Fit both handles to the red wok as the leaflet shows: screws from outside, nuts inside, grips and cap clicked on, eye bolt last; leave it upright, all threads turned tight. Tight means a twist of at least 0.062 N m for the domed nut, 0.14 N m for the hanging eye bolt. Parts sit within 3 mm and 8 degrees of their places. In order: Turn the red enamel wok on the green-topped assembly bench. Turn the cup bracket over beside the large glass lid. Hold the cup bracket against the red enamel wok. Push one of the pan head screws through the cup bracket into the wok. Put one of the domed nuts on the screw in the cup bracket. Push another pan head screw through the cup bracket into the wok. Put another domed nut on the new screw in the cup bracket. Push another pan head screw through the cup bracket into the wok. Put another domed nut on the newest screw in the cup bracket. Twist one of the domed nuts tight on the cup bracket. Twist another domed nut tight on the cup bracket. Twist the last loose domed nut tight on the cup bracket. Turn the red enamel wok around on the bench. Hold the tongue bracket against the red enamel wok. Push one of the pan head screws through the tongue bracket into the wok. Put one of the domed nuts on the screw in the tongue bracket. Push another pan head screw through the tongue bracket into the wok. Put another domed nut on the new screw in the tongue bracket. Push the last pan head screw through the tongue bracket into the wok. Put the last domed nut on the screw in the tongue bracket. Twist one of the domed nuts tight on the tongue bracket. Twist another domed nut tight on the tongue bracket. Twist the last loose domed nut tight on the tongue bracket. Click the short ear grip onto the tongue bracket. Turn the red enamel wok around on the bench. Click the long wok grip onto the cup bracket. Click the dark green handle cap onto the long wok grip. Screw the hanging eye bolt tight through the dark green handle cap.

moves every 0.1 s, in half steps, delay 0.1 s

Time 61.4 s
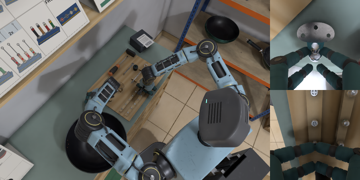C561 R540766396508599511418500558000t519493609i519508609m481506609r481494609e601672399 L456757365442580486524501403016t518517632i519484631m481489631r481511631e472675307

R502494498
R500492498t500504497
R500488498
R500486498
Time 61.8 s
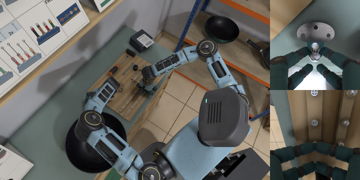C561 R540765396508599511418500558000t519493609i519508609m481506609r481494609e601671399 L456757365442580486524501403016t518517632i519484631m481489631r481511631e472675307

R502482500
R502478500
R502474500
R502474498
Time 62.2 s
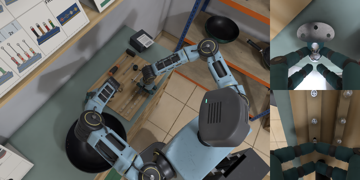C561 R540763396508599511418500558000t519493609i519508609m481506609r481494609e602670400 L456757365442580486524501403016t518517632i519484631m481489631r481511631e472675307

R500476498
R500482498
hold
hold
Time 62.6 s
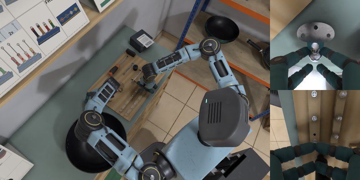C561 R540759396508599511418500558000t519493609i519508609m481506609r481494609e603668400 L456757365442580486524501403016t518517632i519484631m481489631r481511631e472675307

R502498498
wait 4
R500498498
hold
R500498496
hold
hold
hold
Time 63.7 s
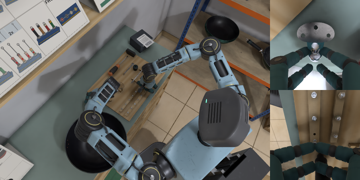C561 R540759396508599511418500558000t519493609i519508609m481506609r481494609e603668400 L456757365442580486524501403016t518517632i519484631m481489631r481511631e472675307

Rt500503498m500498501r500502501
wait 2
Rr500502501
Rm500497498
hold
Rr500502501
